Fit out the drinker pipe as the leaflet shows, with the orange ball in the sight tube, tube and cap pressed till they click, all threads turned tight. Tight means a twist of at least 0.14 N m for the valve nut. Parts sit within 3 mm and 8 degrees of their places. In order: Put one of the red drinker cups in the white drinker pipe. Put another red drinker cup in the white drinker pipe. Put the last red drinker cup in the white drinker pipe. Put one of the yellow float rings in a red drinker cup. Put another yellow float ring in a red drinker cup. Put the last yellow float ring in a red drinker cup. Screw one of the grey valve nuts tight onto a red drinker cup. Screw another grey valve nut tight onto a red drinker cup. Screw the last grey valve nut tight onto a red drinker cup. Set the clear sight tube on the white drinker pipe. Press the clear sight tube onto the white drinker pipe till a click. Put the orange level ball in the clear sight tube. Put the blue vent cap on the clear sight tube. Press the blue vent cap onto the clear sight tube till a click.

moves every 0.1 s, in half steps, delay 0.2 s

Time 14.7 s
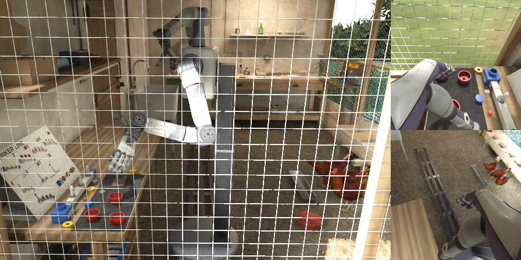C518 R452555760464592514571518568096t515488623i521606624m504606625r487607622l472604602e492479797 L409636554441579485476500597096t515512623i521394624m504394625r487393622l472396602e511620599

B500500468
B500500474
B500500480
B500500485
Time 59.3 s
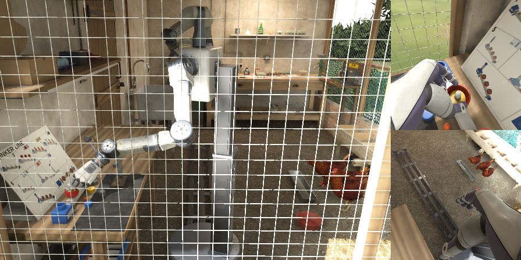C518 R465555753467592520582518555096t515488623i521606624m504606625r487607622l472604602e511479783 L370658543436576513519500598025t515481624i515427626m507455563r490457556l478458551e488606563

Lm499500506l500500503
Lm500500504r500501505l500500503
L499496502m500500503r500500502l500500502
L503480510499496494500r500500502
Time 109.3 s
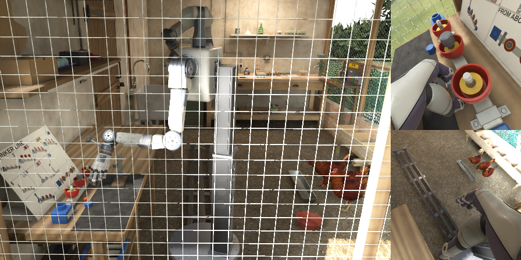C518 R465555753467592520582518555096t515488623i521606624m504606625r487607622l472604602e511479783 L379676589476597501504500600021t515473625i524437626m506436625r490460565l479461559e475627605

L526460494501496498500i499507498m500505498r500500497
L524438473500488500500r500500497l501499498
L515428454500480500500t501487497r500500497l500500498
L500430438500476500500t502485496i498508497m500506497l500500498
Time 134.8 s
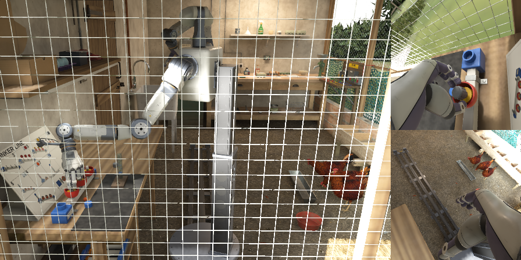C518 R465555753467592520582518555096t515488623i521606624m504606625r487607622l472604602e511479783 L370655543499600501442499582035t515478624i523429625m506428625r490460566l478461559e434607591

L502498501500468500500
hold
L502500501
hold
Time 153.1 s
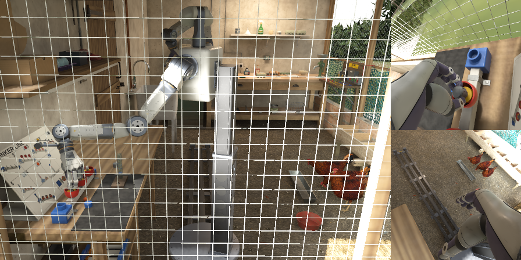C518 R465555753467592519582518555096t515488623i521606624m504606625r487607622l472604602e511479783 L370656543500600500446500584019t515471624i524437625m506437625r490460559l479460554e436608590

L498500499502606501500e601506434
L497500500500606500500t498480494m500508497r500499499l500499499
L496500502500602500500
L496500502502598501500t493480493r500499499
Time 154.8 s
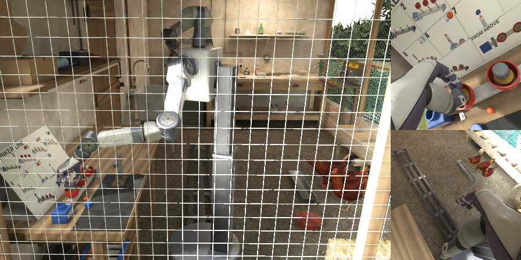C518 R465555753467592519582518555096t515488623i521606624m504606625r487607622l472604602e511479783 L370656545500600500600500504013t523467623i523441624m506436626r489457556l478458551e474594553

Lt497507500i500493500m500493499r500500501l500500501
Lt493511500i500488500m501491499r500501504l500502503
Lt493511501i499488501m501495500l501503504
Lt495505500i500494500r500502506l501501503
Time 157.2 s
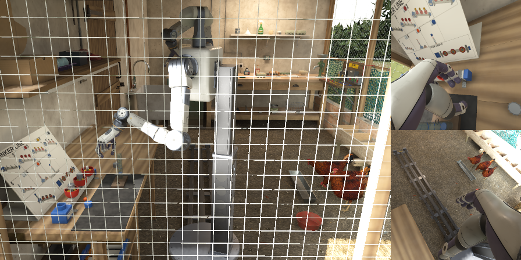C518 R465555753467592520582518555096t515488623i521606624m504606625r487607622l472604602e511479783 L389652620500600500585500552038t516479624i524426625m506427625r490460566l479461559e481624592

L516526560498488499500e490508537
L507516532e494502513
hold
hold
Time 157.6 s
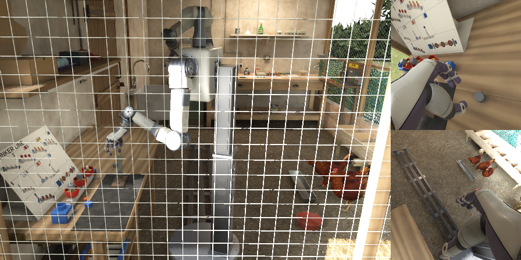C518 R465556753467592519582518555096t515488623i521606624m504606625r487607622l472604602e511479783 L393657638500600500578500562038t516479624i524426625m506427625r490460566l479461559e480628606

hold
hold
L493540507e495500494
L486576512e485498487
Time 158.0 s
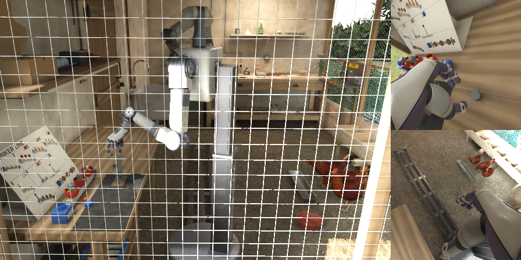C518 R465555753467592520582518555096t515488623i521606624m504606625r487607622l472604602e511479783 L394657639500600500578500562038t516479624i524426625m506427625r490460566l479461559e479628606

L489576509502498501500e488496489
L495558504
L500540500
L503524500
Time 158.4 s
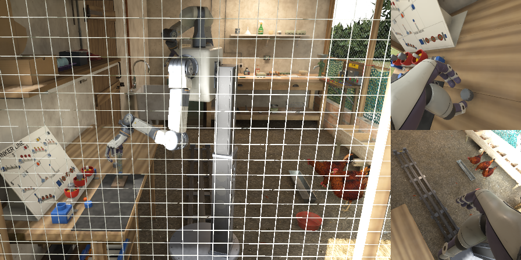C518 R465555753467592519582518555096t515488623i521606624m504606625r487607622l472604602e511479783 L392669641500600500578500563038t516479624i524426625m506427625r490460566l479461559e477627604

L502510501
L500504500
hold
hold
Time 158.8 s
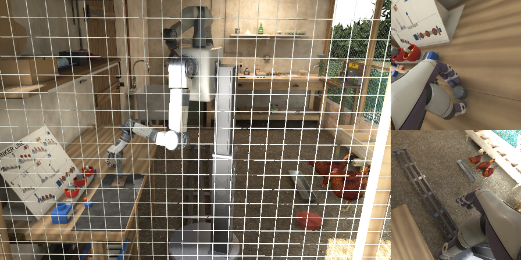C518 R465555753467592519582518555096t515488623i521606624m504606625r487607622l472604602e511479783 L392675641500600500578500563038t516479624i524426625m506427625r490460566l479461559e478627605

hold
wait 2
L500498500
hold
hold
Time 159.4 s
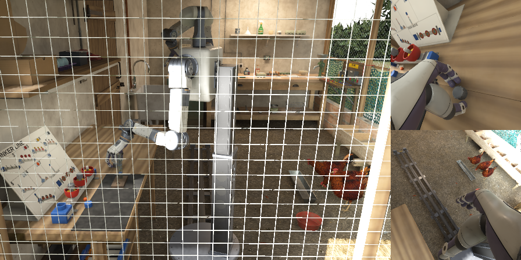C518 R465555753467592520582518555096t515488623i521606624m504606625r487607622l472604602e511479783 L392675640500600501578500563038t516479624i524426625m506427625r490460566l479461559e478627605

hold
Lt499496500i500504500m500505500
hold
Lt500496500i500504500m500506500
Lt500496500i500504500m500505500
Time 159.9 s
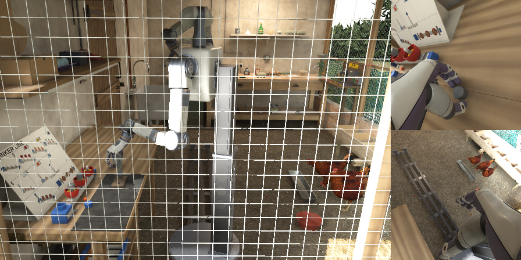C518 R465555753467592520582518555096t515488623i521606624m504606625r487607622l472604602e511479783 L392675640500600501578500563033t515477624i524429625m506429626r490460566l479461559e478627605

Lt500496500i500504500m500505500
Lt500496500i500504500m500506499
Lt500496500i500504500m500503499
Lt500501500i500504500m500500499
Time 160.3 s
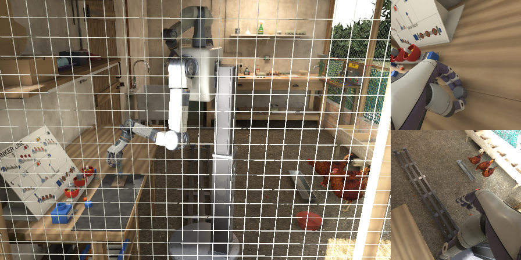C518 R465555753467592520582518555096t515488623i521606624m504606625r487607622l472604602e511479783 L392675640500600501578500563023t515473624i524434625m506435626r490460566l479461559e478627605

Lt500497499i499500500m500502499
Lt501490498i499502499m500505499r500500499l500499499
Lt501488497i500503499m500505499r500500497l501500497
Li500504499l501499497
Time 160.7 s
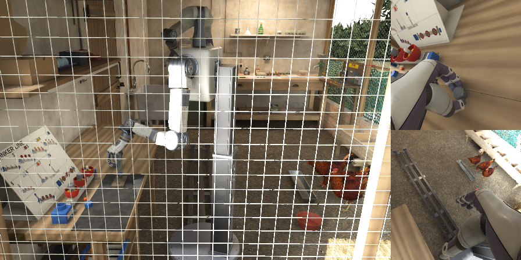C518 R465555753467592520582518555096t515488623i521606624m504606625r487607622l472604602e511479783 L392675640500600501578500563023t515474624i523435625m506437625r490460566l479461559e478627605

L500490497500498500500i500505499m500506498r500500497
L497472490500494500500r500500497l501499498
L489456475500484500500l500500498
L478448452501474498500t500490498r500500497l500500498
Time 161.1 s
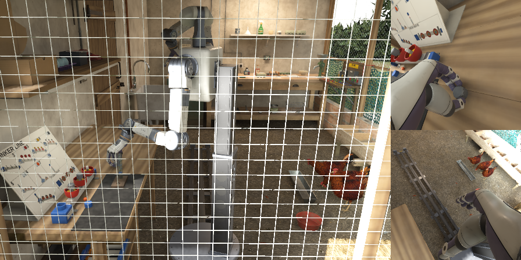C518 R465555753467592520582518555096t515488623i521606624m504606625r487607622l472604602e511479783 L392674640500600500577500564021t515472624i524435625m506437626r490460562l479460556e478627605

L471450437501468498500
L468454431498466499500r500499497l500499498e465496497
L467456430498466499500t500488497l500499498
L466458427500466500500r500499498l500499498
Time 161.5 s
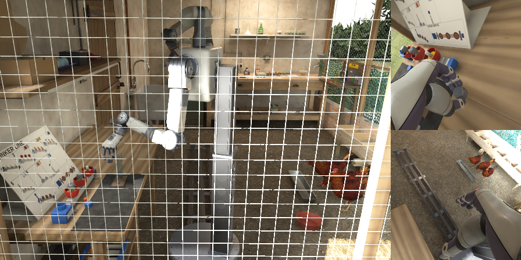C518 R465555753467592519582518555096t515488623i521606624m504606625r487607622l472604602e511479783 L387663629500600501563499578021t515472624i524435625m506437625r490460559l479460554e475627606

L466464427500466500500m500506497r500499498
L466466424498466499500t501489497l500499499
L464466423498466499500
L464470423499466502500e451484490
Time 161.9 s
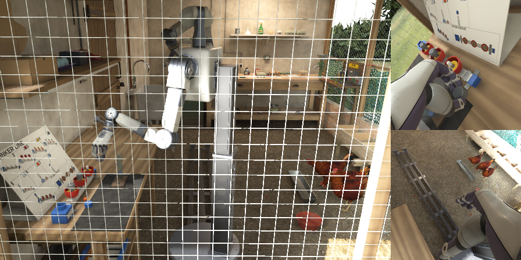C518 R465555753467592520582518555096t515488623i521606624m504606625r487607622l472604602e511479783 L380654613500600501541499591020t515472624i524435625m507437625r490458556l478459551e466626605

L466482427499468502500
L470496435498470499500
L480504456498478499500
L491502479
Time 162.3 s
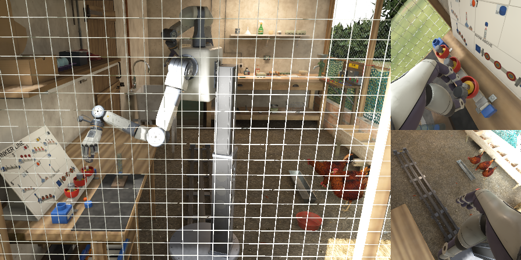C518 R465555753467592520582518555096t515488623i521606624m504606625r487607622l472604602e511479783 L372649597500600501517499598020t516472624i524435625m507437625r490458556l478458551e456623604

Lt500487497i499506499m499507498r500499500
hold
hold
L500508503i499505498
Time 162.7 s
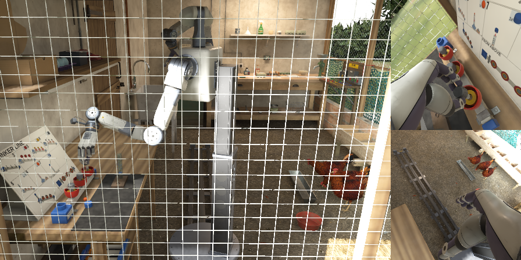C518 R465555753467592519582518555096t515488623i521606624m504606625r487607622l472604602e511479783 L370650593500600500510500599020t516472624i524435626m506437625r490458556l478458551e453622604

L502516504t500490497i499504498m500506497
L503518502m500505498
L502514501
L500510500
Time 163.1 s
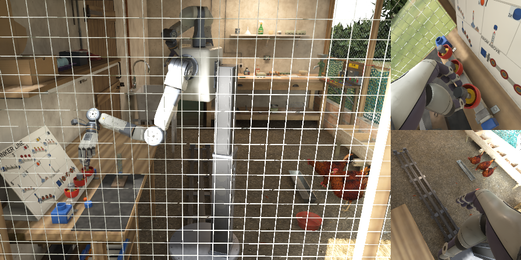C518 R465555753467592520582518555096t515488623i521606624m504606625r487607622l472604602e511479783 L371652593500600500511500599020t515472624i524436625m506438625r490457556l478458551e453622604

L500510500
L500508500
L500506500
L500504500
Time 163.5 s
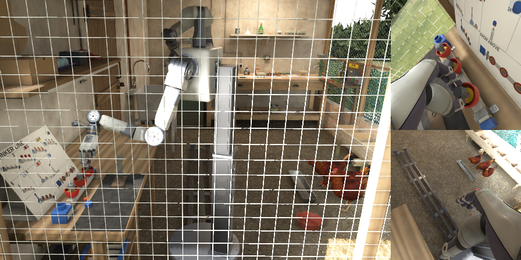C518 R465555753467592520582518555096t515488623i521606624m504606625r487607622l472604602e511479783 L371654593500600500511500599020t515472624i524435625m506437625r490457556l478458551e454622605

hold
Lt500488497i499506498m500507497
Lt500487497
L500504500500502500500t501485496i499507498m500508497
L499502502500512500500t501484496
L499502502500528500500t501483495i499507498
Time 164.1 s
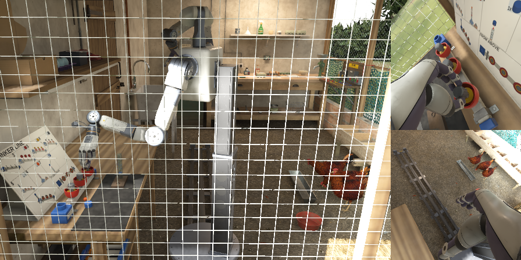C518 R465555753467592519582518555096t515488623i521606624m504606625r487607622l472604602e511479783 L371655593500600500511500599020t515472624i524435625m506438625r490457556l478458551e454622605

L497502500500562500500m500509496e543498440
L497502500500594500500
L499502502502610501500
L499502502502612501500e561456384
